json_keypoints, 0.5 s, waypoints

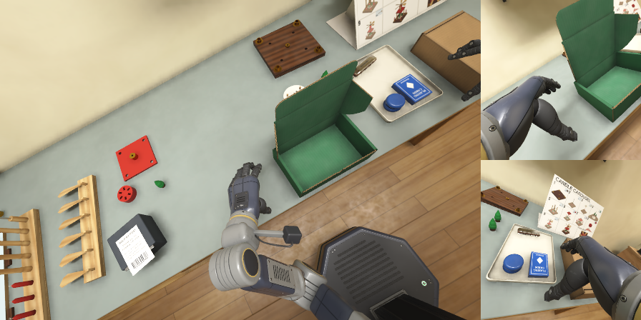R 501 -338 936, 29 6 -96, 90 -36 25, 96, tips 15 -12 123, 21 104 125, 4 106 125, -12 107 122, -28 104 102. L 498 263 927, 16 -34 -93, -93 26 -25, 96, tips 16 12 123, 21 -106 124, 4 -106 125, -13 -107 122, -28 -103 103. Base. Camera 362 285 1484, 39 -1 -92, -45 -87 -18
{"right": {"points": [466.9, -345.6, 1050.9, 449.3, -317.5, 921.8, 553.7, -359.0, 950.7], "thumb": [15.4, -12.3, 122.8], "index": [20.9, 104.0, 124.8], "middle": [3.6, 106.1, 125.0], "ring": [-12.3, 106.5, 121.8], "little": [-27.7, 104.0, 102.4]}, "left": {"points": [479.4, 303.5, 1038.4, 444.3, 278.0, 912.3, 552.5, 248.1, 941.6], "thumb": [15.5, 12.0, 122.7], "index": [21.4, -105.5, 124.0], "middle": [3.6, -106.1, 124.9], "ring": [-12.7, -106.8, 121.7], "little": [-27.7, -103.4, 102.7]}, "base": [0.0, 0.0, 0.000]}

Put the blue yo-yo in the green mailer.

{"right": {"points": [599.6, -312.4, 1068.3, 552.1, -303.7, 947.0, 653.9, -318.8, 949.8], "thumb": [15.4, -2.3, 123.8], "index": [20.7, 100.3, 125.3], "middle": [4.2, 97.5, 125.1], "ring": [-12.2, 96.6, 121.9], "little": [-27.8, 97.9, 105.9]}, "left": {"points": [479.9, 303.3, 1038.1, 444.8, 278.0, 912.1, 553.0, 248.0, 941.4], "thumb": [15.7, 11.8, 122.7], "index": [21.7, -104.9, 124.3], "middle": [3.7, -106.2, 125.3], "ring": [-12.7, -106.9, 121.6], "little": [-28.0, -105.0, 102.3]}, "base": [0.0, 0.2, 0.000]}
